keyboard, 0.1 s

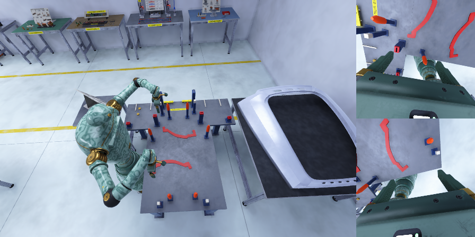R -210 1033 346, 0 100 -1, 1 -1 -100, 110. L -224 1032 915, 0 100 0, 3 0 -100, 110. Base. Camera 1481, -3 80 60, 100 4 0

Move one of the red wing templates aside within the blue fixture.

B 10 4 0.2
